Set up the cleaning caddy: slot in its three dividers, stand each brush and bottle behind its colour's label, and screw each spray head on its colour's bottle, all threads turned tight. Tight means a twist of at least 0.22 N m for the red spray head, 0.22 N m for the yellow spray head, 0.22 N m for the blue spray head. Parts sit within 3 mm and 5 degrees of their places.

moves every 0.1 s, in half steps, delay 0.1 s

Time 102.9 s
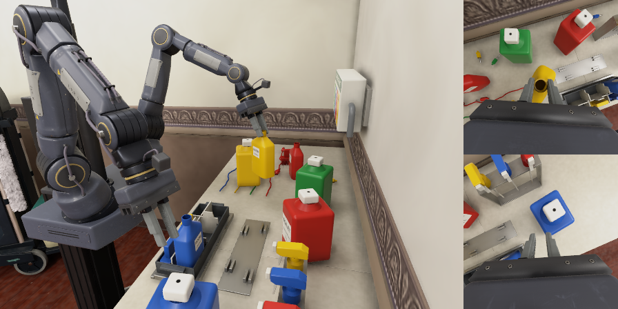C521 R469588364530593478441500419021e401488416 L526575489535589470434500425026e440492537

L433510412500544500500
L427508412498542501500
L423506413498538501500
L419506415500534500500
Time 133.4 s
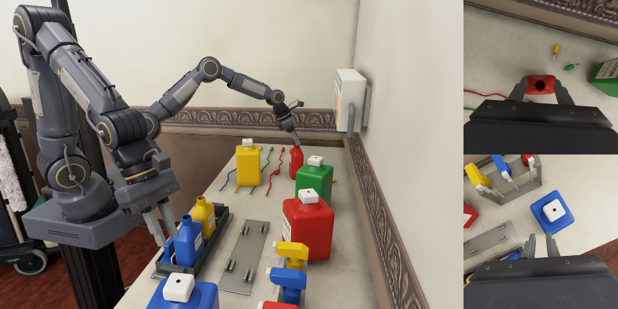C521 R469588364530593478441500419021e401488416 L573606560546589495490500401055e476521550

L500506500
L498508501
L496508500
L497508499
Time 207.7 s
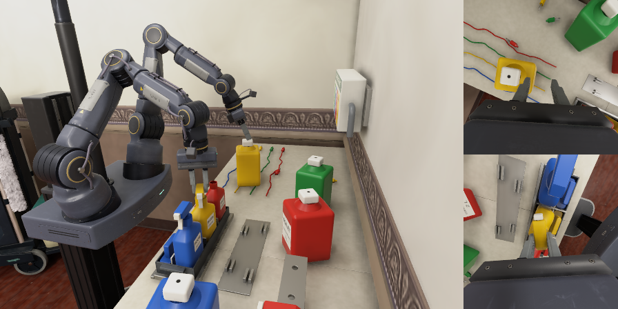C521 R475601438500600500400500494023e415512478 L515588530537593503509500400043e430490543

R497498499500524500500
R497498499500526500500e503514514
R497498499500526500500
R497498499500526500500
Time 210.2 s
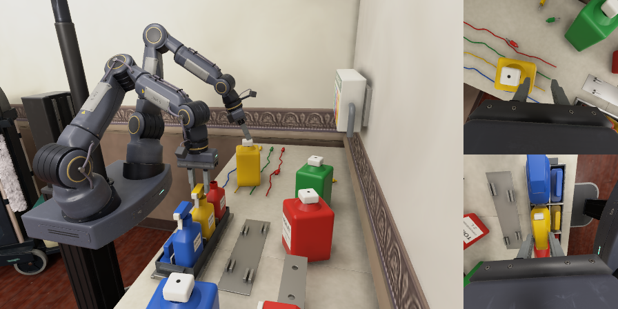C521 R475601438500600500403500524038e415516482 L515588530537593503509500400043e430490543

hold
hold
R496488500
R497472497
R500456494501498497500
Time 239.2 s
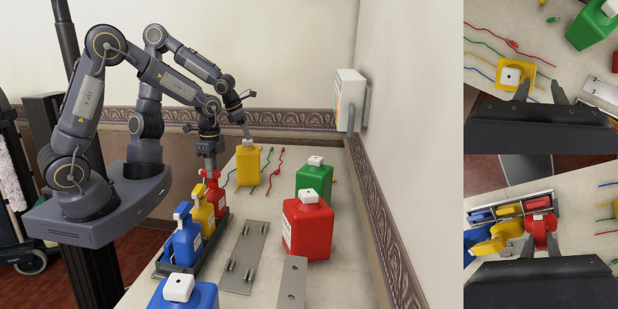C521 R482600464500600499547501588023e425496435 L515588530537593503509500400043e430490543

R499498498500608500500
R497498499499608498500
R497498499499610498500e484504542
R497500499499610498500
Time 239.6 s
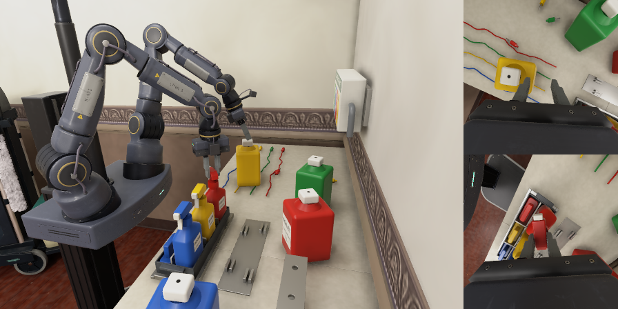C521 R482600464499600500596501528023e422496443 L515588530537593503509500400043e430490543

R497500499500610500500
R497500499500610500500e486510548
R497498499500610500500
R497498499497608499500
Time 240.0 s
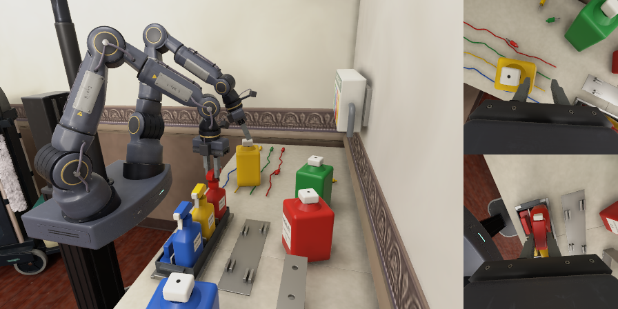C521 R482600464499600501586501449023e419497452 L515588530537593503509500400043e430490543

R497500499498610501500e486518548
R499500498500610500500
R497500499500612500500
R497500499499608498500e488524547
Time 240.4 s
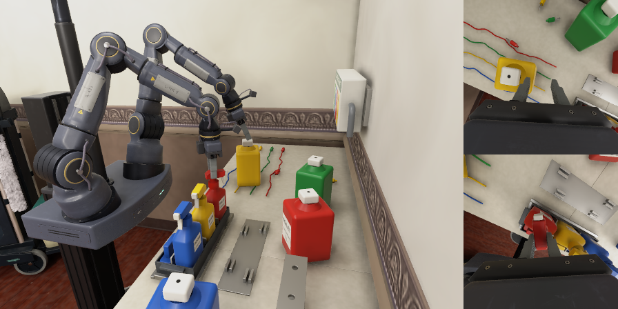C521 R482600464499600500520501402023e416501462 L515588530537593503509500400043e430490543

R497500499499608498500
R497500499500610500500e488530549
R499500498500610500500
R499498498500606500500
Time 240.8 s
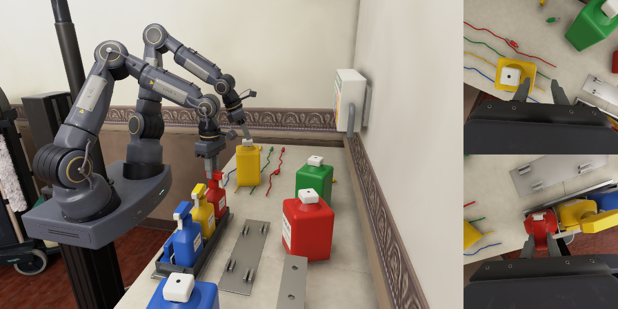C521 R482601464500600501443500418023e413506472 L515588530537593503509500400043e430490543

R497498499500590500500e492528537
R497500497499570498500
R497500499499548498500
R497498499500532500500
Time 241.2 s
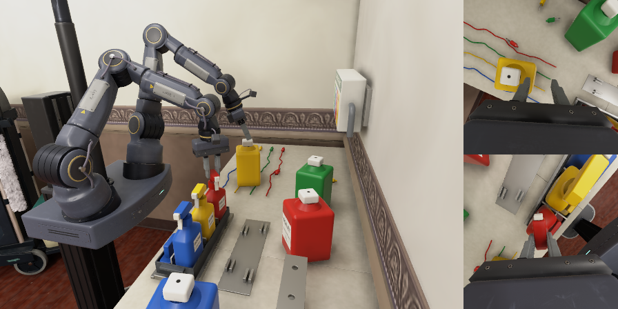C521 R482601464500600501406500466023e411512480 L515588530537593503509500400043e430490543

R499498498500526500500
R497498497500526500500
R497498497500526500500
R497500499499526498500
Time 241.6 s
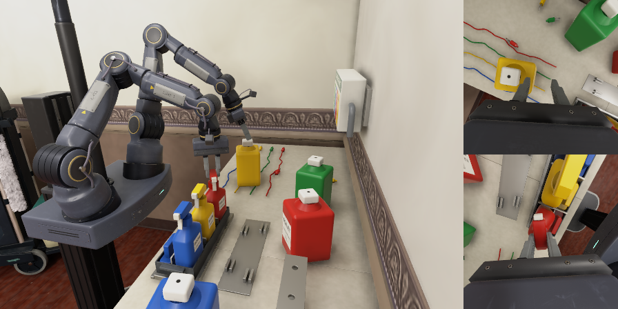C521 R482601464500600501401500486023e411514482 L515588530537593503509500400043e430490543

R497500499500524500500
R499498498500524500500e500514513
R499498498500526500500
R497498499499526498500
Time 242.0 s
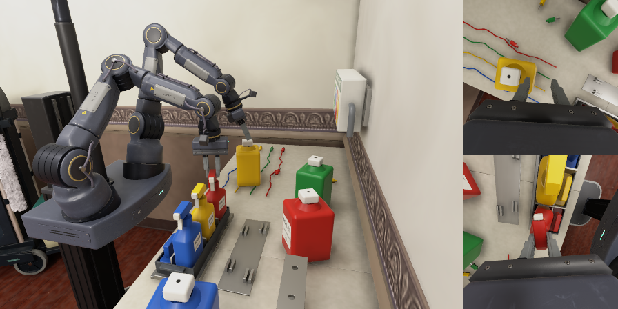C521 R482601464500600501400500505023e411516484 L515588530537593503509500400043e430490543

R497498499499526498500
R497498499500526500500
R499500498500526500500
R497500499500526500500
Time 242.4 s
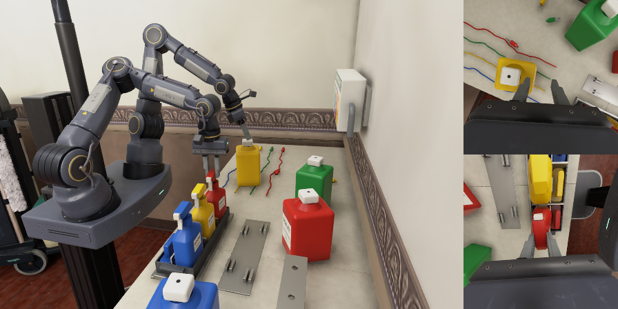C521 R482601464500600500403500523023e411518485 L515588530537593503509500400043e430490543

R497500499500520500500
R497500497500514500500
R499498496500510500500
R497498497500510500500
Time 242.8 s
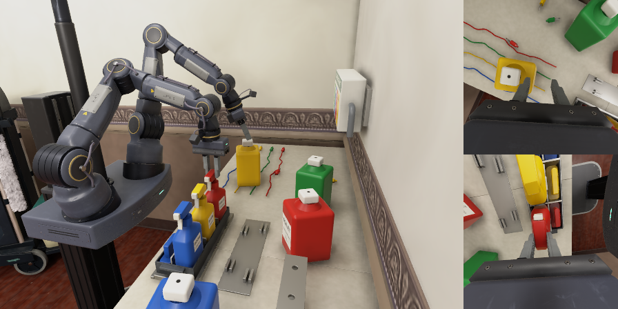C521 R482601464500600500406500535023e411519486 L515588530537593503509500400043e430490543

R497498499500512500500
R497498499500498500500
hold
hold
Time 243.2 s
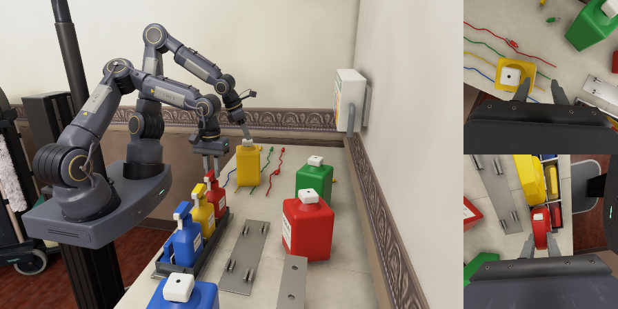C521 R482601464500600500407500536023e411519486 L515588530537593503509500400043e430490543

hold
hold
R497500499500492500500
R497500499500486500500
R497498497500484500500
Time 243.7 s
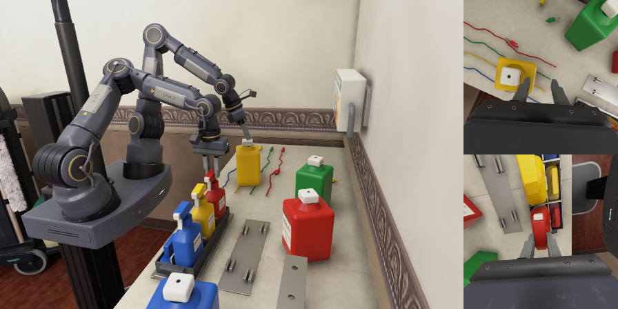C521 R482601464500600500405500533023e411519486 L515588530537593503509500400043e430490543

R497498497502488499523
R497498499502494499500
hold
hold
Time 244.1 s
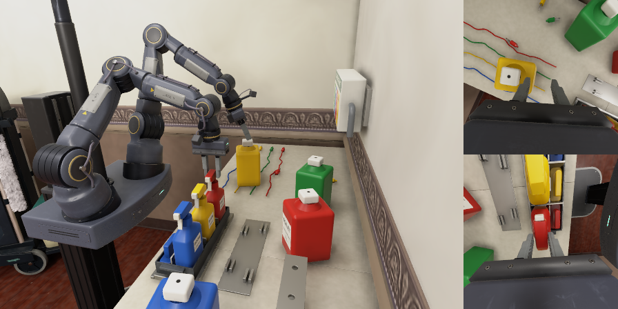C521 R482601464500600501403500526037e411517485 L515588530537593503509500400043e430490543

hold
hold
R497498499
R497488499
R497472497
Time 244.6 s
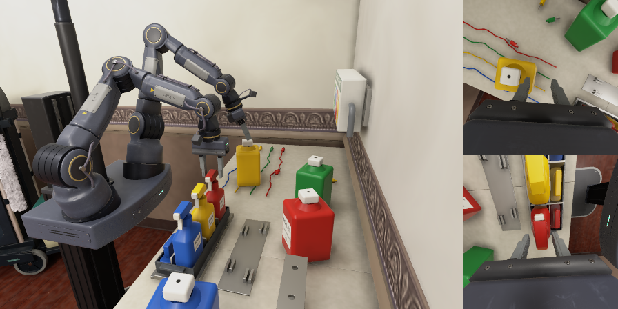C521 R482600464500600501403500526046e411517485 L515588530537593503509500400043e430490543

R498456494499498498500
R495442487e484484491
R489446464499496496500
R483456436496494495500
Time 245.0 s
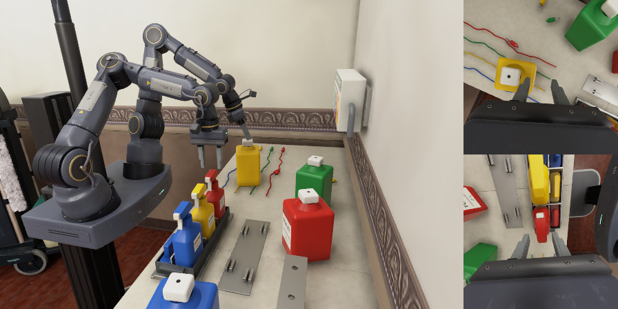C521 R482590462501600500403501524046e408514483 L515588530537593503509500400043e430490543

R478466410495490493500
R473474393494486489500
R474480388491482486500e481466466
R473480386488478485500e479468465
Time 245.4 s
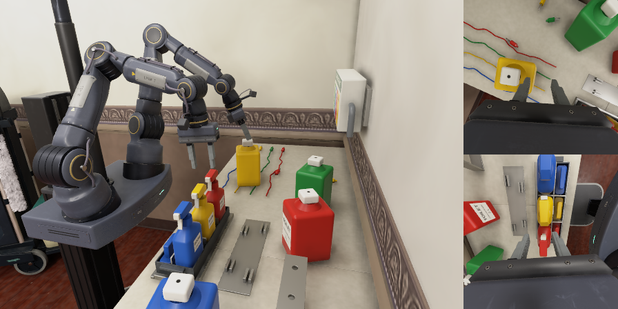C521 R478584445506600498402507518046e404506476 L515588530537593503509500400043e430490543

R474482390486476484500
R474482390485474482500
R476482389484474485500
R475480386484476485500
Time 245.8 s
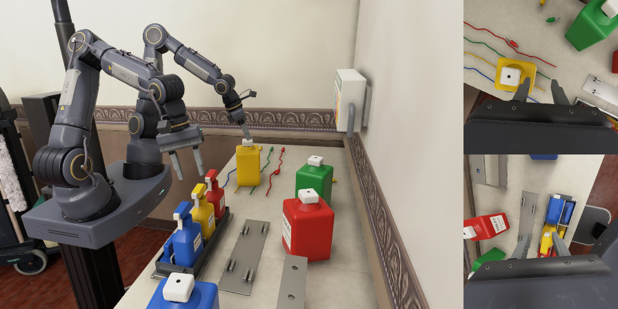C521 R472580418521597490402521496046e399498467 L515588530537593503509500400043e430490543

R473480386484480487500
R472482391488484490500
R475488396489488493500
R479496414492492496500
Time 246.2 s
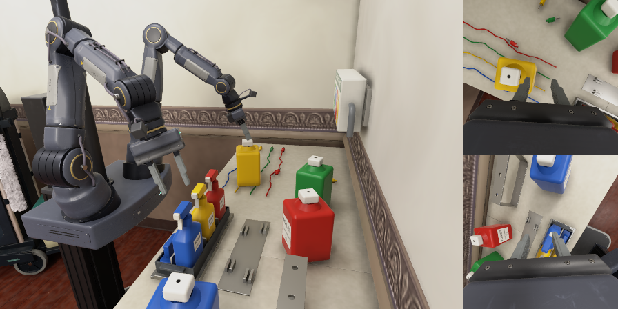C521 R468577397531594485406528481046e394491452 L515588530537593503509500400043e430490542

R486506444495496498500
R491510471497498499500
R494508489
hold
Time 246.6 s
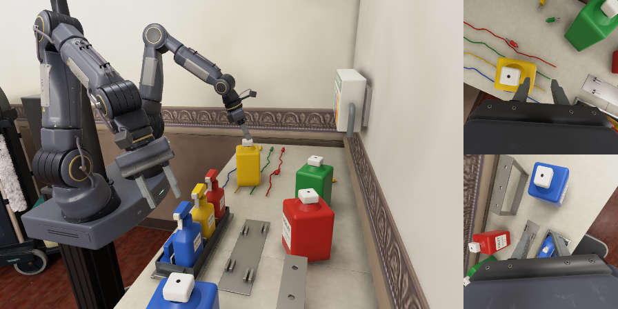C521 R465578384533593483407529476046e394488442 L515588529537593503509500400043e430490543

hold
hold
hold
hold
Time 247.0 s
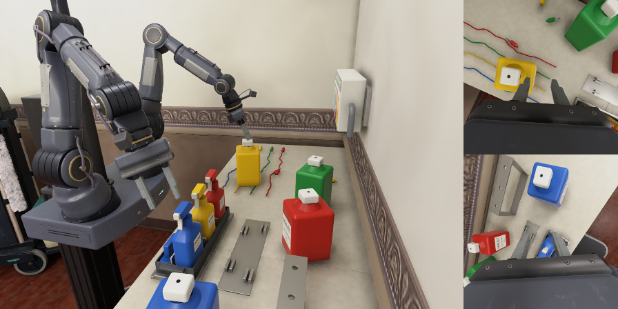C521 R464578384533593483407529476046e394488442 L515588529537593503509500400043e430490543

hold
hold
hold
hold
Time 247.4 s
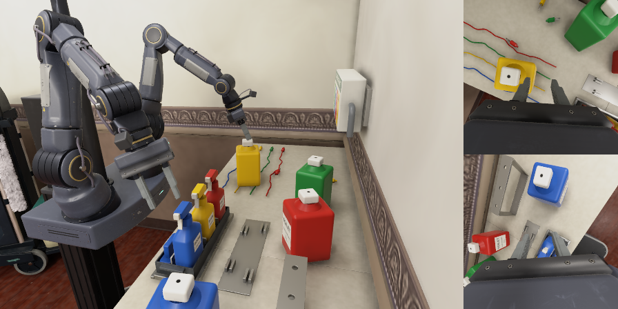C521 R464578384533593483407529476046e394488442 L515588529537593503509500400043e430490543

hold
hold
hold
hold
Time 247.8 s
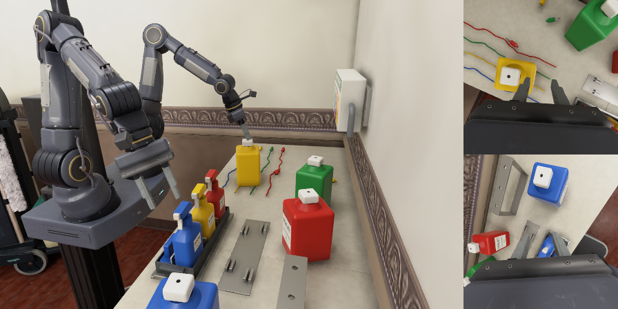C521 R464578384533593483407529476046e394488442 L515588529537593503509500400043e430490543

done
